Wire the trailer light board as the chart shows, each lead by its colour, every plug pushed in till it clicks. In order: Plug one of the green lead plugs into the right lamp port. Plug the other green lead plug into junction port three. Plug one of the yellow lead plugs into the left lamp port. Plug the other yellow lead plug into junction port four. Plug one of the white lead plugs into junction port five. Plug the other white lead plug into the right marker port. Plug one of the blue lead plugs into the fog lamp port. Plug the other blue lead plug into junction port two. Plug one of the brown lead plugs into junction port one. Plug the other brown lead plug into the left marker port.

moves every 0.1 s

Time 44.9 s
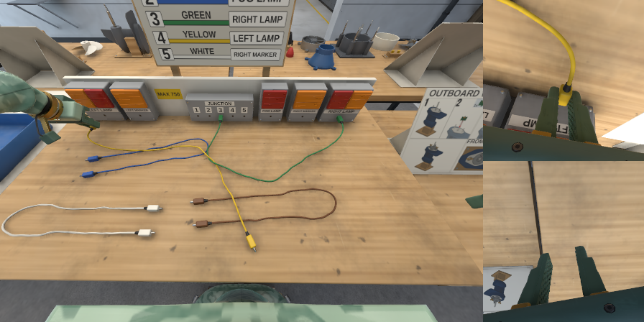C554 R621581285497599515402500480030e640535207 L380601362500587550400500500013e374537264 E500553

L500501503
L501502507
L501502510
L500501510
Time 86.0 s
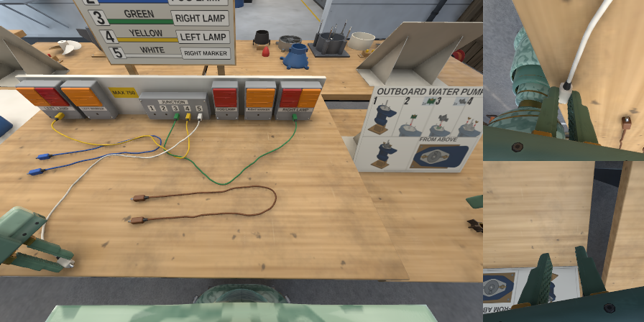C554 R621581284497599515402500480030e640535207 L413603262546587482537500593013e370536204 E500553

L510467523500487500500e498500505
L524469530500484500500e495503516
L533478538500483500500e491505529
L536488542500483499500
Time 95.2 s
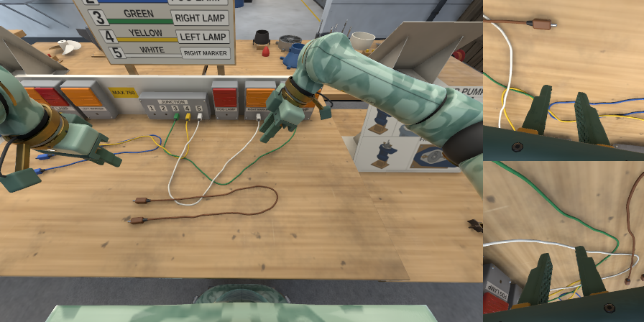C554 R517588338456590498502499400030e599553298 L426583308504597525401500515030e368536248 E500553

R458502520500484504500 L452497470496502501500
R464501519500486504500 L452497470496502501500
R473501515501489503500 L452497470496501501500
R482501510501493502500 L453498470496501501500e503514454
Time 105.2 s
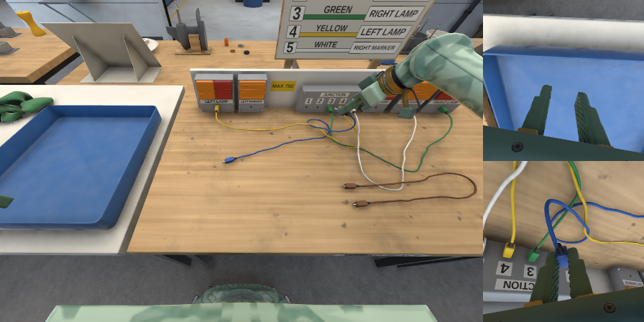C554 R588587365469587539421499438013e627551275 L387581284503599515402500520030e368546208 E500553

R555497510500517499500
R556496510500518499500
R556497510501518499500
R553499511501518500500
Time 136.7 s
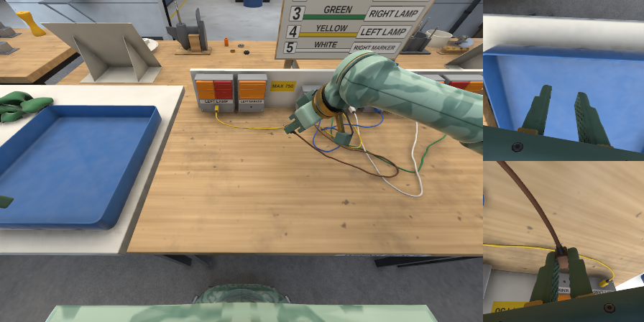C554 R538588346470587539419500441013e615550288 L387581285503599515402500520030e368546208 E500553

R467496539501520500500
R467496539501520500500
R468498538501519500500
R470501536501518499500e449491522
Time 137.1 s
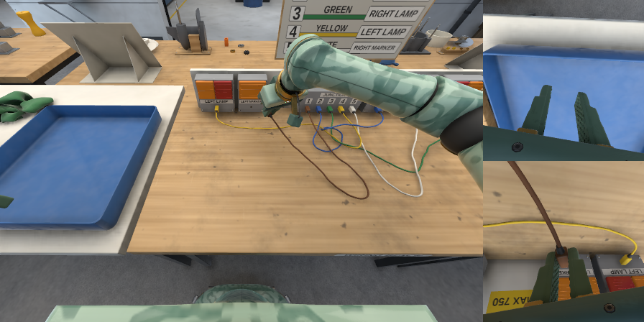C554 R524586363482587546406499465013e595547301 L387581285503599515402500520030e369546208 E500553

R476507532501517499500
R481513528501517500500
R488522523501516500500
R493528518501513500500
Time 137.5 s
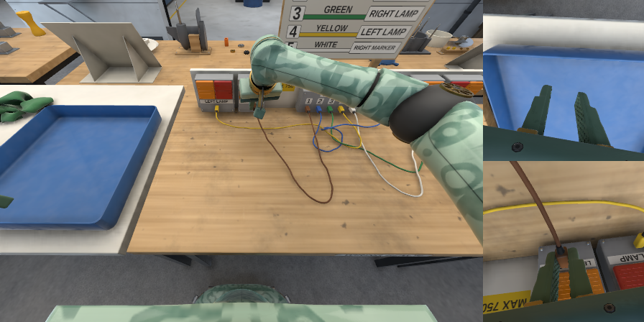C554 R516590374493587549401500487013e577547306 L387581284503599515402500520030e369546208 E500553

R498527512500510500500
R500521507500507500500
R502513503
hold
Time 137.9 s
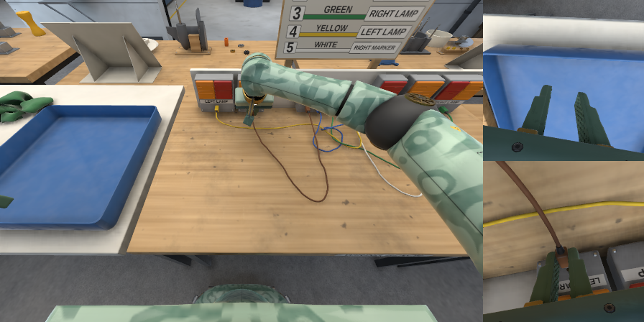C554 R514600378500587549400500500013e571551306 L387581284503599515402500520030e369546208 E500553

hold
hold
R500500503500501500500
R499501506500502500500
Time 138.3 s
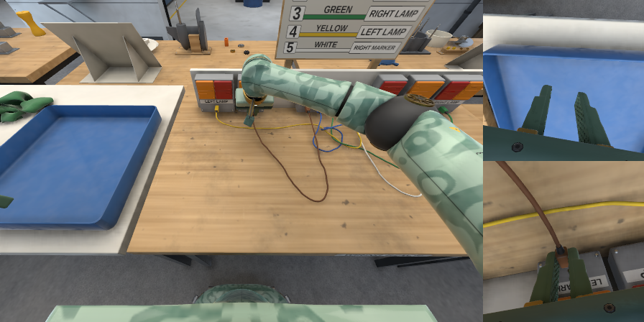C554 R515600379500587549400500500013e571551306 L387581284503599515402500520030e369546208 E500553

R499501508500502500500
R500501508
R501500507500501500500
R500500507
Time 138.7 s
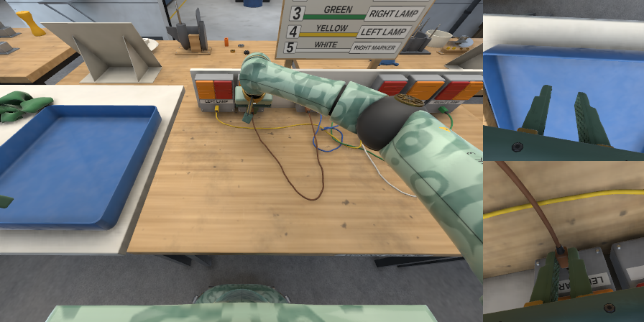C554 R515601382501587549400500503013e567551306 L387581284503599515402500520030e369546208 E500553

R499499506
R500499506
R501499506
R501499507
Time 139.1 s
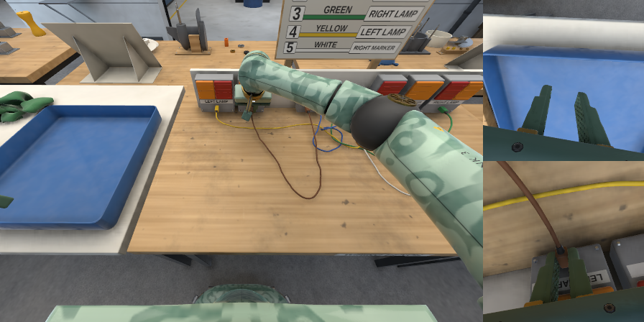C553 R514601385501588548400500503013e564551307 L387581285503599515402500520030e369546209 E500553

R501499509
R501499511
hold
hold
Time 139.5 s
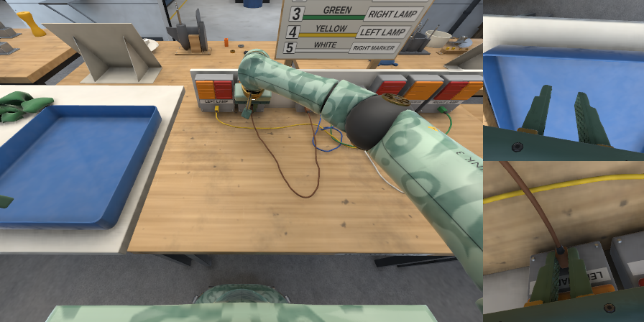C553 R514601386501588548400500503013e562551307 L387581285503599515402500520030e369546209 E500553

R501499502
R501499499
R501499498
hold
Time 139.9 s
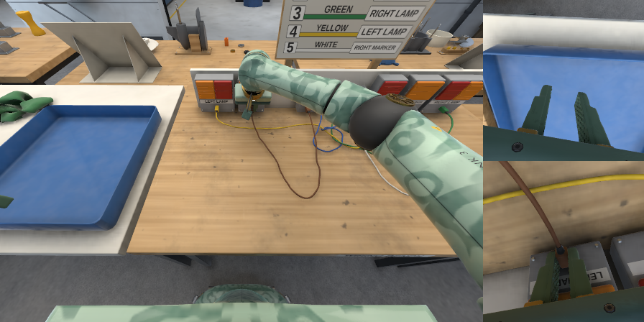C554 R514601385501587549400500503013e564551306 L387581284503599515402500520030e369546208 E500553

hold
hold
R500499498500500500517
hold
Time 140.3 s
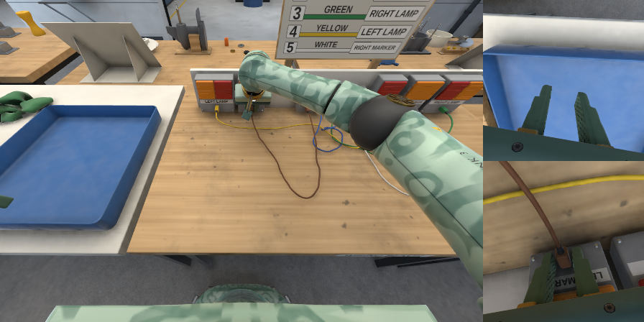C554 R514601385501587549400500502030e564551306 L387581284503599515402500520030e369546208 E500553

hold
hold
R501498499
R501491495
R502482488
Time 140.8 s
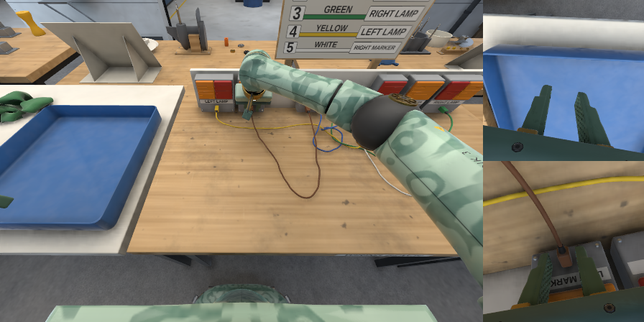C554 R515600384501587549400500503030e565551306 L387581284503599515402500520030e369546208 E500553

R507473480499500500500e522484501
R514469472498500500500
R524472466497500500500
R533479464
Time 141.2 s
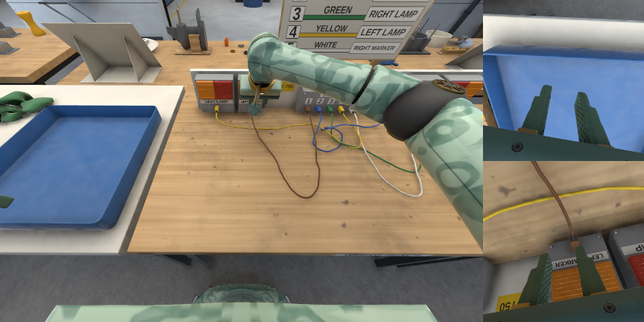C554 R520588374501588548400500502030e578545306 L387581285503599515402500520030e369546209 E500553

R539484463497501500500
R540488463496501500500
R541489463496500499500
R542489464497500499500
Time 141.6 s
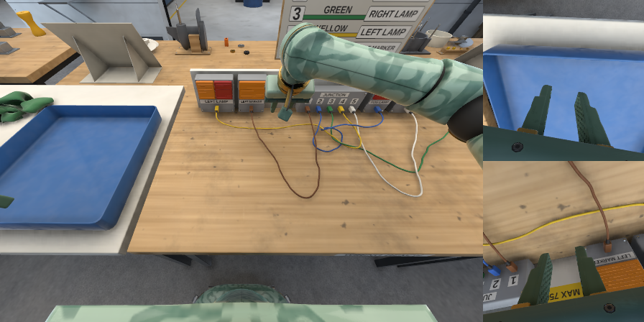C554 R536582359501589545400500503030e599541300 L387581285504599515402501520030e369546208 E500553

R542489464497500500500
R542489463496500500500
R541489463
R541489464497501499500
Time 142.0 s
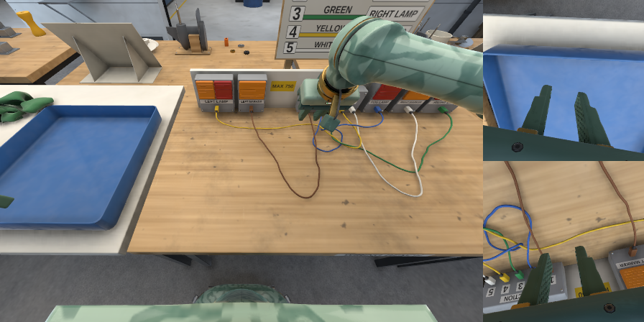C554 R553578344501590543400500502030e616537288 L387581285503599515402501520030e369546208 E500553

R539491466497501500500
R535491469497500500500
R526493476497500500500
R517495484
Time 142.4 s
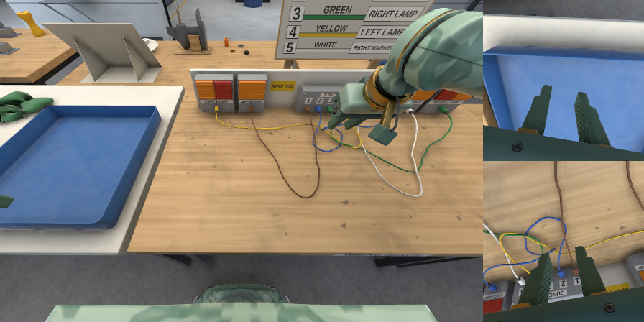C554 R567574331500592540400499503030e628536274 L387581285503599515402500520030e368546209 E500553

R509498492
R504499497499500499500
hold
R500500500
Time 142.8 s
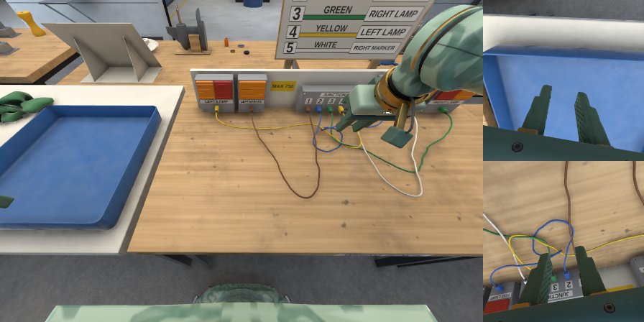C554 R569574329501592539400500503030e630535272 L387581285503599515402500520030e368546209 E500553

hold
hold
hold
hold
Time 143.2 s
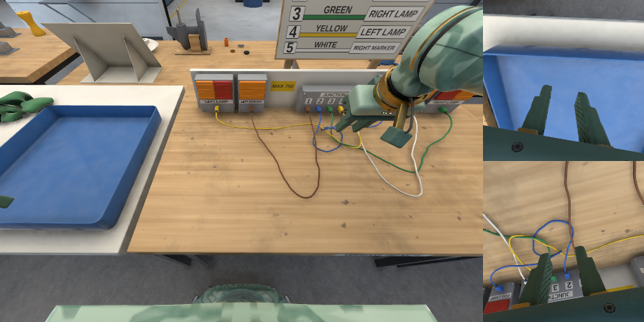C554 R569574329501592539400500503030e630535272 L387581285503599515402500520030e368546208 E500553

hold
hold
hold
hold
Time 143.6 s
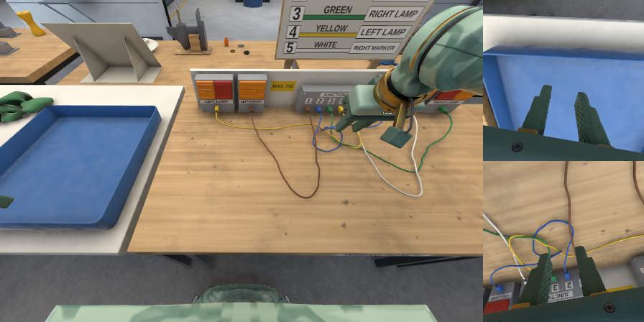C554 R569574329501592539400500503030e630535272 L387581285503599515402500520030e368546208 E500553

done
